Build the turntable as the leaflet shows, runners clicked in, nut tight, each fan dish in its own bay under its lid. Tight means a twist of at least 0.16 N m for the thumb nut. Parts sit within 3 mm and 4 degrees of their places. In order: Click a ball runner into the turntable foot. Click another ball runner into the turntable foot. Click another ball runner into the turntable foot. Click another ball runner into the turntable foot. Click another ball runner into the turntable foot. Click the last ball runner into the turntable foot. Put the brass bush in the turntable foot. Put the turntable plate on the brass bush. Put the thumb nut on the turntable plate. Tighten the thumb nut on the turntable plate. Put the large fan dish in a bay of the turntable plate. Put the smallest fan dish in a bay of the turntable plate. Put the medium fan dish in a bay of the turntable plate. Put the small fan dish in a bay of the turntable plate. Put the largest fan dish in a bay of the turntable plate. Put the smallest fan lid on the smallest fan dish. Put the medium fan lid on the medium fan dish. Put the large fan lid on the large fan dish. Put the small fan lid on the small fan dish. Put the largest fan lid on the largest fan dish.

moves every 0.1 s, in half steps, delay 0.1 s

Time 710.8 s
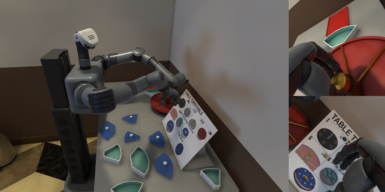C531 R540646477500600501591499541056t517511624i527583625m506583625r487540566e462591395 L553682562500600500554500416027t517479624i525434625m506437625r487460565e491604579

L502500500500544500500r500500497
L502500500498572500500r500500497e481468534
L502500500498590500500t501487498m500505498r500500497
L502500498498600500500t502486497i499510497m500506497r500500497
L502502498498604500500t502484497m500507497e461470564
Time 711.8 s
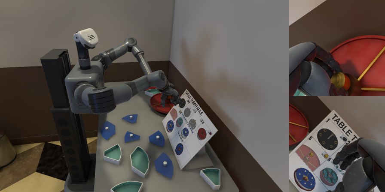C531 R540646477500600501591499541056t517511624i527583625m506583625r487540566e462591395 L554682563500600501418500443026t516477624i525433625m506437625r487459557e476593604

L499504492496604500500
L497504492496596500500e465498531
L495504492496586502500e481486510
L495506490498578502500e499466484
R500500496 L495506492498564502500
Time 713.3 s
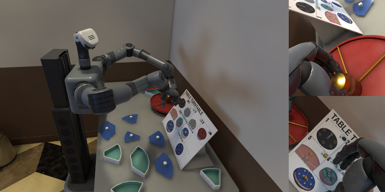C531 R540646477500600501591499541056t517511624i527583625m506583625r487540566e462591395 L555682561501600501481499598026t517479623i525435625m506438624r486457556e471607614

L496502498498604502500
L496502500498594502500e561532417
L496502500500582502500
R500498500 L498502500502550502500
hold
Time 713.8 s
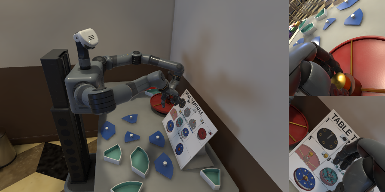C531 R540646477500600501591499541056t517511624i527583625m506583625r487540566e462591395 L554682561501600499561500580025t518479624i525435625m506439625r486457556e487616595

hold
Lt501484496m500504498
Lt500487497i499508498m500503498
R500500498 L500502500t500495499i500503499m500501499
L500502500500496500500t501500500i500499500m500500501
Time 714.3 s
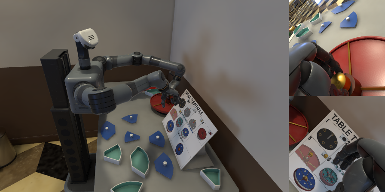C531 R540646477500600501591499541056t517511624i527583625m506583625r487540566e462591395 L554682561500600500563500578026t517479623i525435625m506438624r486457556e488617592

L500502500500496500500t501501500i500499500m500499500
L500502500500492500500t501502500i500498500m500498500
L500500500500472500500t500502500i500498500m500497500
L500498500500446500500t500505500i501494500m500494500r500500501
L498498500502422500500t499505500i501492500m500488500r500501505e454472572
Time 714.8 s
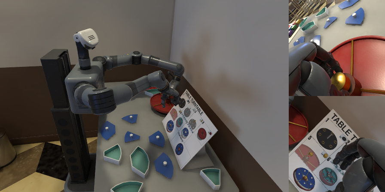C531 R541646477500600501591499541056t517511624i527583625m506583625r487540566e462591395 L554683561500600500550500587032t518482624i525432625m506435625r486457556e487617595

L498498500502406500500t499502500m500490500r500503507
R498500500 L498498500500398498500t499498500r500502507e434452574
L498498500500396498500r500501505
L500498500500406500500
L500500498500418498500r500500502e462448519
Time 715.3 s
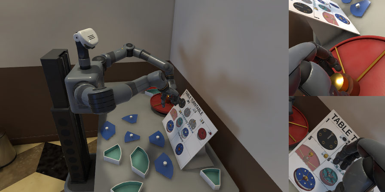C531 R540646477500600501591499541056t517511624i527583625m506583625r487540566e462591395 L554683561499600501466498594042t517483624i526424625m506425625r487459565e472607613

L500500500500426498500
L500498500500438498500
L500498500500446498500e492444483
L500498500500452498500e497458484
L500498498500452498500
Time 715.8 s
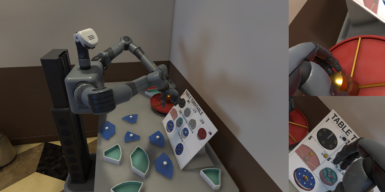C531 R540646477500600501591499541056t517511624i527583625m506583625r487540566e462591395 L554682562499600501419499559042t517482624i526424625m506424625r487459567e466593613

L500500500500446500500
L500500500500438500500
L502498502500432498500
L502498502500420498500
L502498500502408498500e532504475
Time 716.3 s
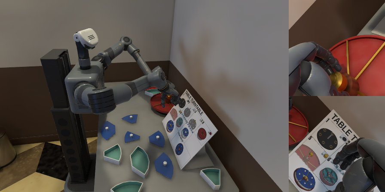C531 R540646477500600501591499541056t517511624i527583625m506583625r487540566e462591395 L554682562499600500400499508042t517482624i526424625m506424625r487459567e465594615

L500498500502398500500
L500498500502396500500e555496443
L498500502502396500500
L500498502502396500500
L498500500502396502500e554512427
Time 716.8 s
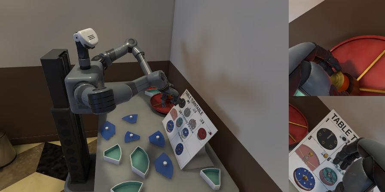C531 R540646477500600501591499541056t517511624i527583625m506583625r487540566e462591395 L554682562501600499435500424042t517482624i526424625m506424625r487459567e476595604

L498500498502396502500
L498498498502398502500
L496500498502398504500e537530435
L498500498500404502500
L498500498500414502500e523518442
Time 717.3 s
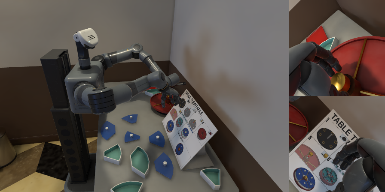C531 R540646477500600501591499541056t517511624i527583625m506583625r487540566e462591395 L554682562501600500523500403042t517482624i526424625m506424625r487459567e488601587

L498500498500442502500
hold
Le501496492
L498498500500500500500
L500498500
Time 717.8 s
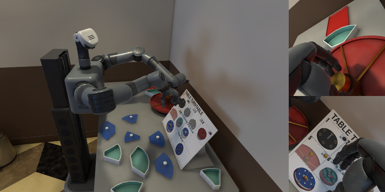C531 R540646477500600501591499541056t517511624i527583625m506583625r487540566e462591395 L554682562500600500555500416042t517482624i526424625m506424625r487459567e492603578

Lt500499500i500502500m500501500
Lt500495500i499506500m500505500
hold
Lt500495500i499506500m500505500
Lt500501500i499506500m500505500
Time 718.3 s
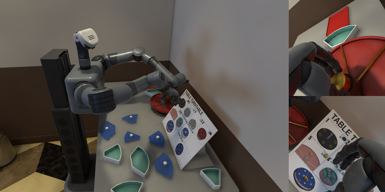C531 R540646477500600501591499541056t517511624i527583625m506583625r487540566e462591395 L554682562500600500555500416034t517479624i526430625m506429625r487459567e492603578

Li499506500m500505500
Li500501500m500505500
Lm500505500
Lm500505500
Lm500505500
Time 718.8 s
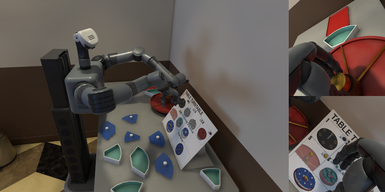C531 R540646477500600501591499541056t517511624i527583625m506583625r487540566e462591395 L554682562500600500555500416030t517481624i525433625m506436625r487459567e492603578

Lt500494499i500504499m500502499
Lt500491499i500506499m500503498r500500497
hold
L500500500500520500500t501491499i500505499m500504498r500500497
L500500500498548500500t501489498i499506498m500505498r500500497
L500500500498574500500r500500497
L502500500500592500500i499507498m500505498r500500497e474462544
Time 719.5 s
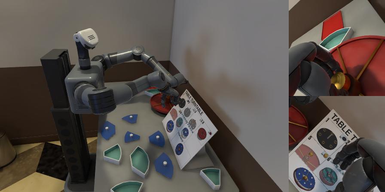C531 R540646477500600501591499541056t517511624i527583625m506583625r487540566e462591395 L554682562500600500540500408026t517478624i525434625m506437625r487459563e490601581

L502500500500600498500t501488498i499508498m500506498r500500497
L502500498498602498500t501487497i499509498m500507497
L502500498498604500500t501486497r500499497e455474566
L502500496498602500500
L501500494498604500500
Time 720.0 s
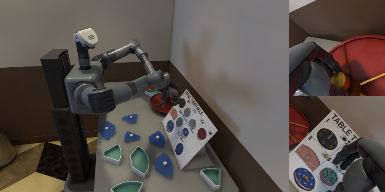C531 R540646477500600501591499541056t517511624i527583625m506583625r487540566e462591395 L554682563500600500452500412025t517477623i525434625m506437624r487459558e481593596

L499502494498604500500r500499499e445500567
L499502494496604500500
L499502492496602500500
L497502492498596500500
L497502492498586500500
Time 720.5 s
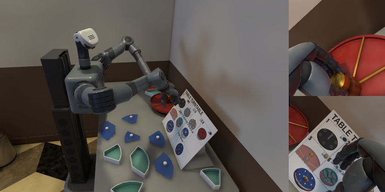C531 R540646478500600501591499541056t517511624i527583625m506583625r487540566e462591395 L555682562500600500401500489025t516477623i525434625m506436624r486458556e467593612

L495504492496578502500
L495504492496564502500e507476483
L497502494498552502500e509492489
L497502494500546502500t504487497i499509497e506522505
L495502492500544502500e504546518
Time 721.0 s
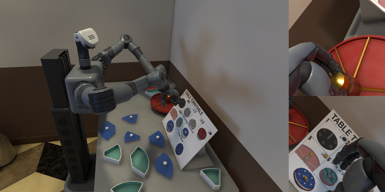C531 R541646477500600501591499541056t517511624i527583625m506583625r487540566e462590395 L555682562500600500415500553025t515477623i525435625m506436624r486458556e465590612

L495502492498550502500e504566524
L496502494498562502500e510578519
L494500497498570504500t504484497m500506498
L494500497498582504500
R500500500 L496500496496594502500
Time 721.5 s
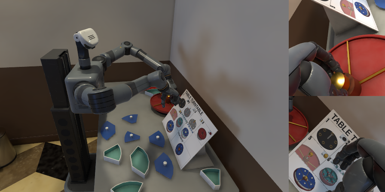C531 R540646477500600501591499541056t517511624i527583625m506583625r487540566e462591395 L555682562501600501453499588025t517478623i525435624m506437624r486458556e468605616

L496500496496602502500
L496500496498604502500e570540424
L496500496498598502500
L496500498500586502500
L498500498500560502500
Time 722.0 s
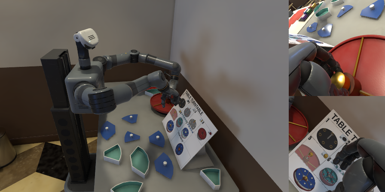C531 R541646477500600501591499541056t517511624i527583625m506583625r487540566e462591395 L554683561501600500540500592025t518478623i525435624m506438624r486458556e483617601

Lt500485497
R498498500 L498500498500506502500
hold
Lt500487497i499507498m500503499
Lt500494499i500503499m500502499
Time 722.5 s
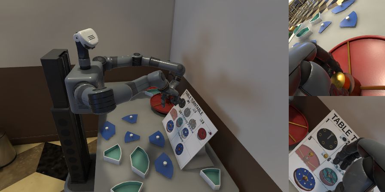C531 R541646477500600501591499541056t517511624i527583625m506583625r487540566e462591395 L554683561500600500563500578025t518478623i525435624m506438624r486458556e488620593

R498500498 L498500498500498500500t501500500i500499500m500501500
L500500498500496500500t500501500m500499500
L500500500500496500500t500501500i500498500m500498500e500494500
L500500500500480500500t500501500i500498500m500497500e492490519
L500498500502454500500t500502500i500496500m500496500
L498500502502428500500t500506500i501492500m500489500r500501504
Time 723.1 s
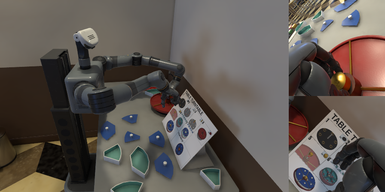C531 R540646477500600501591499541056t517511624i527583625m506583625r487540566e462590395 L554683561500600500557500582030t518481624i525433624m506436624r486458556e487618594

L498498502500410500500r500501505e439472581
R500498502 L496498502500398500500t500503500r500501505
L498498500500394500500t499498500m500497500r500501505e430452568
L498500500500404498500t499496500r500501505
R500500498 L500500500500414498500
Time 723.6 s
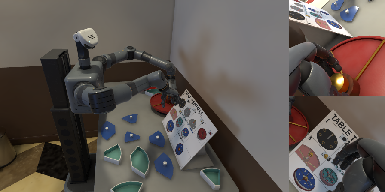C531 R540646477500600501591499541056t517511624i527583625m506583625r487540566e462591395 L554683561499600501480498598044t517485624i526425624m506425624r487459562e472611613

L500500500500422498500t500498500r500500502e467450515
L502498500500430498500r500500501e482440498
L502498500500440498500
L500498500500446498500e488478501
L498500500500446498500
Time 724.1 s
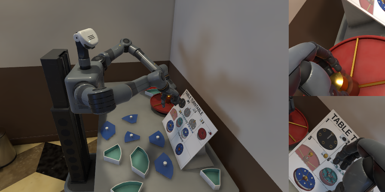C531 R540646477500600501591499541056t517511624i527583625m506583625r487540566e462591395 L555683562499600501422499563041t517482624i526425624m506425624r487460566e465597616

L500500500500438498500
L500498500500428498500
L502498500500422498500
L502498500502412500500
L502498502502402500500
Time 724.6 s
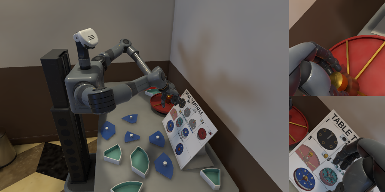C531 R540646477500600501591499541056t517511624i527583625m506583625r487540566e462591395 L554683562499600500400499508041t517482624i526425624m506425624r487460566e464600618

L500498502502396498500e552504455
L500500502502396500500
L500498500502396502500
L498500500502396502500e558510431
L498500500502398502500
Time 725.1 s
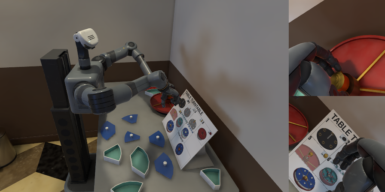C531 R540646477500600501591499541056t517511624i527583625m506583625r487540566e462591395 L554682562500600499435499424041t517482624i526425624m506425624r487460566e477603606

L498498500502396502500
L496500498502396502500e542522430
L498500498502398502500e534516431
L498500496500410502500e530500429
L498500498500428502500e521486436
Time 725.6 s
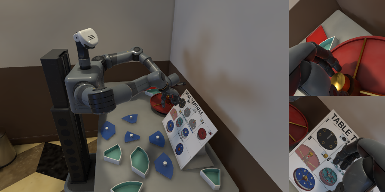C531 R541646477500600501591499541056t517511624i527583625m506583625r487540566e462591395 L554682562501600500524499403041t517482624i526425624m506425624r487460566e489607589

L498496498500460502500
hold
hold
hold
hold
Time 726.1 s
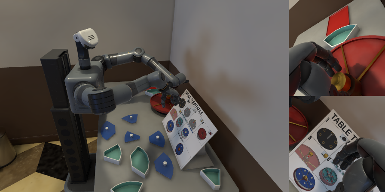C531 R540646477500600501591499541056t517511624i527583625m506583625r487540566e462591395 L553682562500600499555500416041t517482624i526425624m506425624r487460566e491606580

Lt500499500
Lt500495500i500504500m500504500
hold
Lt500495500i500504500m500504500
Lt500501500i500504500m500504500
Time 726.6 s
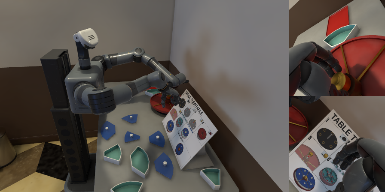C531 R540646477500600501591499541056t517511624i527583625m506583625r487540566e462591395 L554682562500600499555500416035t517479624i526428624m506428624r487460566e491606580

Li500504500m500504500
Li500504500m500504500
Li500504500m500504500
Li500504500m500504500
Li500499500m500504500
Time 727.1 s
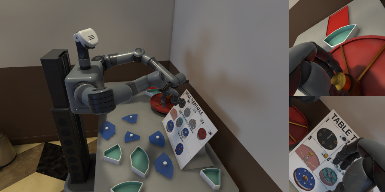C531 R540646477500600501591499541056t517511624i527583625m506583625r487540566e462591395 L553682562500600499555500416031t516481624i525433625m506433624r487460566e491606580

Lm500504501
Lm500504500
Lt501493499i500504499m500501499
Lt501488498i499506499m500503498r500500497
Lm500503498
L502500500500520498500t501489498i500506499m500505498r500500497e496472496
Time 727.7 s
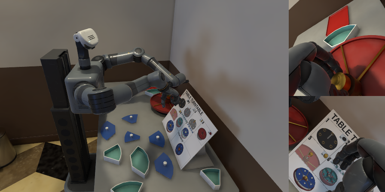C531 R540646477500600501591499541056t517511624i527583625m506583625r487540566e462591395 L553682562500600499555499416027t517479624i525433624m506437624r487460566e491606580

L502500500500546498500t501487497i499507498r500500497
L500498502500572500500t501486497i499509498m500507497r500500497e482460528
L502500502498592500500t502484497i499510498r500500497
L502500500498602500500t502482496i499511497m500508496r500500497
L502500498498604500500t502480495m500509496
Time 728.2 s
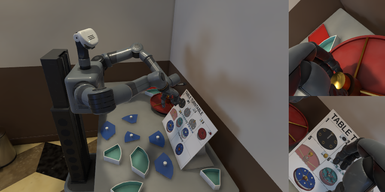C531 R540646477500600501591499541056t517511624i527583625m506583625r487540566e462591395 L554682562500600500509500400026t516477623i525433625m506437624r487460561e488598585

L502500496498604500500i499511497r500499498
L502500496498602500500r500499498
L502500496498602498500t503481495e446490569
L499500494496604500500
L499502492496602500500i499512496r500499499
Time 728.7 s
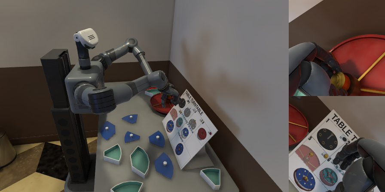C531 R541646477500600501591499541056t517511624i527583625m506583625r487540566e462591395 L554682563500600500423500436025t516476623i525433625m506437624r487459557e476593604

L499502492498602500500e452500546
L497502492498598500500e464492527
L497502490498588502500
L495504490496578502500
L495504492496562502500
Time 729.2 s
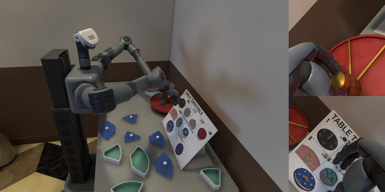C531 R541646477500600501591499541056t517511624i527583625m506583625r487540566e462591395 L555682562500600501402500521025t515476623i525433624m506437624r486458556e465592614

L495502492498548502500
L495502492500540502500e510508497
L495504490500544502500e502552526
L495502492500552504500t506480495i499511497m500508497r500499500e503570530
L494502495498558504500
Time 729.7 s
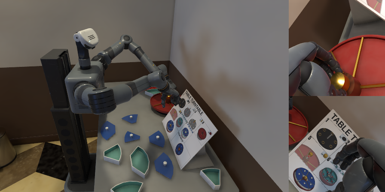C531 R541646477500600501591499541056t517511624i527583625m506583625r487540566e462591395 L555682562501600501423500564025t514477623i525435624m506438624r486458556e466592613

L493502493498560504500
L491502493498560504500
R498498500 L491502493498560504500
L491502493498560504500
L489500493498560504500t498480495m500505498e536528471
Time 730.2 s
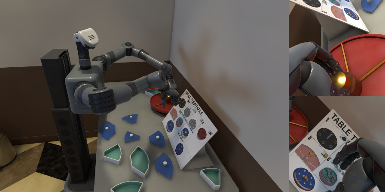C531 R541646477500600501591499541056t517511624i527583625m506583625r487540566e462591395 L556683562502600501467499594025t520477623i525433624m506439624r486457556e470606614

L489500493496546504500e530520473
L489500493496524504500
L487500493t495481495
hold
L486500495500502504500
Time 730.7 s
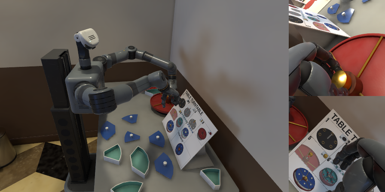C531 R541646477500600501591499541056t517511624i527583625m506583625r487540566e462591395 L556683562502600500497500600023t518476623i525433624m506440623r486457556e476611610

hold
hold
L488500495501500506500t500491498i500507499m500501500
L488500495501498506500t501500500i500500501m500500501
L488498495500498504500t500501500i500499500m500499500
L488494495t500501500i500498500m500498500
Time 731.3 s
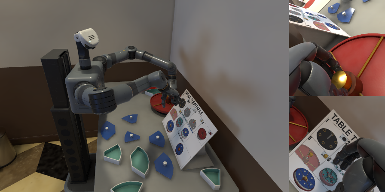C531 R541646477500600501591499541056t517511624i527583625m506583625r487540566e462591395 L556683562502600500496500600025t517477623i525432625m506440624r486457556e476611610

L488474495t500501499i500498499m500497499
R496498498 L492452499498496504500t501501499i500497499m500498499
L497444508496484502500t500505500i501494500m500489500r500502504
L498452520494468501500t500504501r500503506e466472527
L497478538492448499500t500502501r500502507e449470538
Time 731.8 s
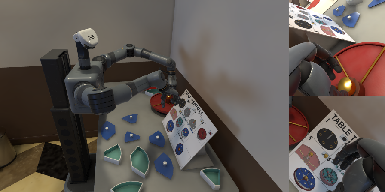C531 R540646477500600501591499541056t517511624i527583625m506583625r487540566e462591395 L554673563501600499488501599037t517482623i526427624m506430624r487458558e473607612

L498502552490430497500t500499500r500501506
L493520561490418495500r500500504
R500500500 L489526559489418493500
L488522543491436493500r500500501e444474523
L490514525496458494500r500500501e465478511
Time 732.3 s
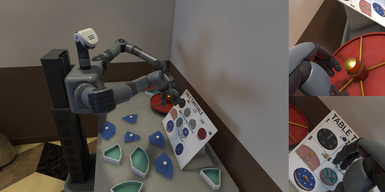C531 R540646477500600501591499541056t517511624i527583625m506583625r487540566e462591395 L553675577508599492430511571041t517482623i526425625m506425624r487460566e455601623

L494512521498468496500e474484506
L494512521498470496500
L492510521497470494500
L490510519497470494500
L485510517498470496500
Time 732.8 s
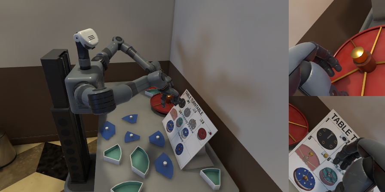C531 R540646477500600501591499541056t517511624i527583625m506583625r487540566e462591395 L551678582515599493413516547041t517482623i526425625m506425624r487460567e448597625

L486510519497468494500
L486510523499466494500e462542523
L484510521499468494500
L482510524499464492500
L468516531499448490500
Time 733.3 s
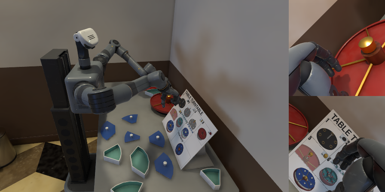C531 R540646477500600501591499541056t517511624i527583625m506583625r487540566e462591395 L547681588520598496404521520041t517482623i526425625m506425624r487460567e439605630

L449526540501426488500
L433526544503416486500
L425526542505414484500
L421526541507416487500
L425528539509420489500e534530497
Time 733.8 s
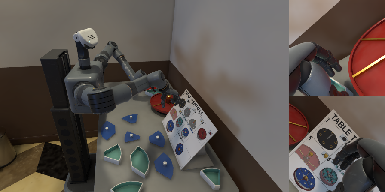C531 R540646477500600501591499541056t517511624i527583625m506583625r487540566e462591395 L532688599529595515417532455041t517482623i526425625m506425624r487460567e434609632

L442532529510438495500
L463532517508462497500
L481522510504480502500
hold
L500502500
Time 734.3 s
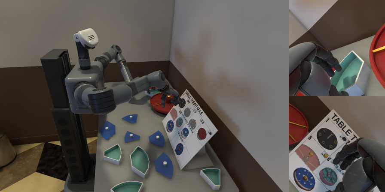C531 R540646477500600501591499541056t517511624i527583625m506583625r487540566e462591395 L521694605524592530442538428041t517482623i526425625m506425624r487460567e440616632

hold
L500500500500500500500
hold
L498504500t500495500i500505500m500504500
L498516500
L498526500498500500500i500505500m500504500
L498532498t500496500i500505500m500504500
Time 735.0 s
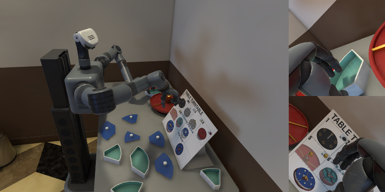C531 R540646477500600501591499541056t517511624i527583625m506583625r487540566e462591395 L520696605524592530442538428035t517479623i526429625m506428624r487460567e441617631

L500528498i500505500m500504500
L500520500t500497500i499505500m500504500
L498514500t500496500i499505500m500504500
L498506500t500496500i499505500m500504500
Lt500496500i499506500m500504500
